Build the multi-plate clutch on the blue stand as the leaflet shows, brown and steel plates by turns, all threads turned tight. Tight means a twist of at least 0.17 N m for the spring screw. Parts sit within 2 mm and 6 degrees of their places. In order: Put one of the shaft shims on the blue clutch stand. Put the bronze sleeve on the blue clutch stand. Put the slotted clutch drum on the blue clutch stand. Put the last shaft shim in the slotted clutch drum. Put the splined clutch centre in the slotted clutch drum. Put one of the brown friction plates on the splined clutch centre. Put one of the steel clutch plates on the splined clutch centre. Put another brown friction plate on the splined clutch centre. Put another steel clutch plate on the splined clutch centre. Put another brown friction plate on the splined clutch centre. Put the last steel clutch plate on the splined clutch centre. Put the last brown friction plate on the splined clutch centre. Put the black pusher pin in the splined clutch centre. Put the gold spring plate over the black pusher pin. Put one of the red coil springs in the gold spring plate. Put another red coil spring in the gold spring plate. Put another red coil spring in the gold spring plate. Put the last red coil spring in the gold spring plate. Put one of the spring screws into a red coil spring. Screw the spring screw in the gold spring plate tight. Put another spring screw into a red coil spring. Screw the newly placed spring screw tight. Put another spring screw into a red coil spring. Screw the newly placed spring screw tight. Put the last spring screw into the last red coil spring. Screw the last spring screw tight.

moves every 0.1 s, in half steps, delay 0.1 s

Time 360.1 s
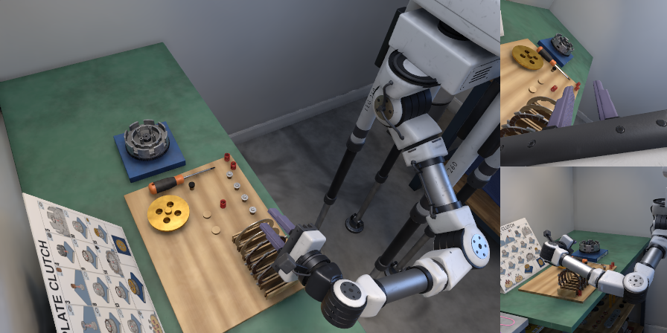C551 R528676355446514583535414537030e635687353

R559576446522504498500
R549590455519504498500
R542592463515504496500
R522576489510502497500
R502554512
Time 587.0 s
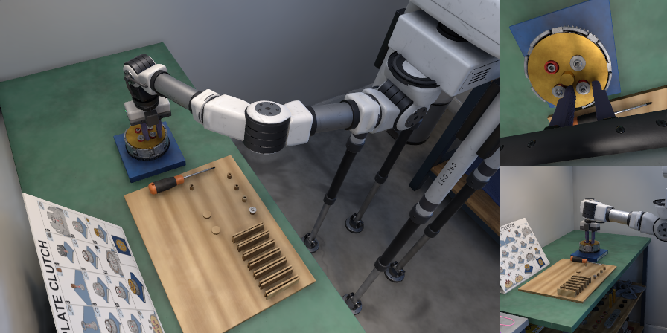C551 R446707442501600500582499557025e520639392

R504502505500384500500
R503500503500384500500
R501500504500384500500
R499500506500384500500
R499500506500390500474
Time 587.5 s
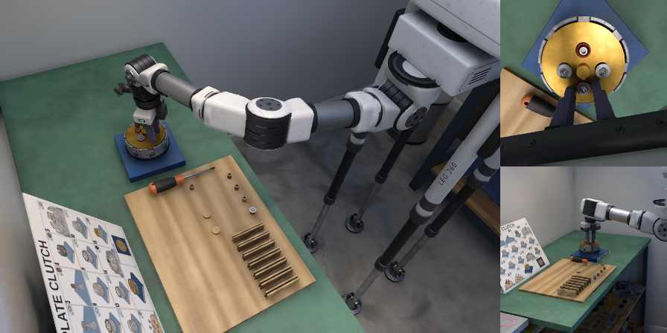C551 R446707444500600500494500600025e520636393

R500500503500418500500
hold
R500500497500528500500
R500500497500582500500
R501500494500610500500
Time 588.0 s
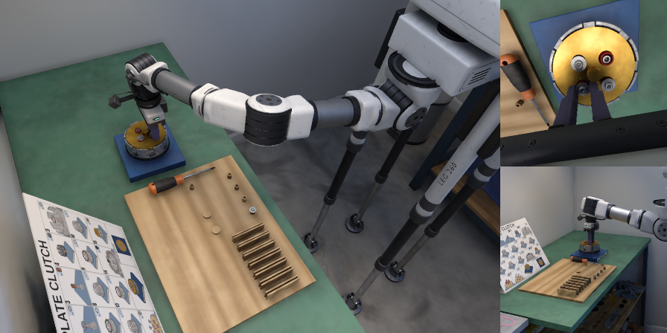C551 R446707444500600500465500594018e520636393

R499500496500616500500
R499500496500616500500
R496498495500616500500
R496498495500616500500
R496498495501612502510
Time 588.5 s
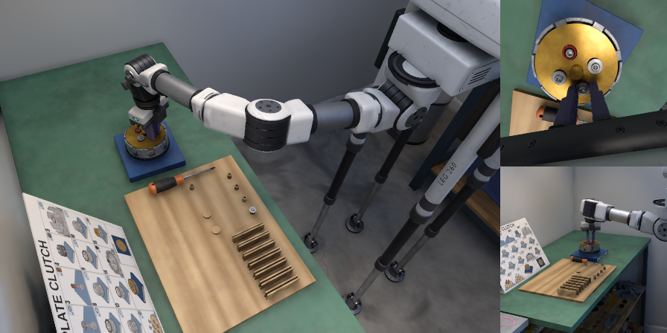C551 R446707443501600500562499579018e520639392

R496498498501580502507
R497498500500538500500
R500498500500472500500
R501500502500418500500
R504502502500390500500
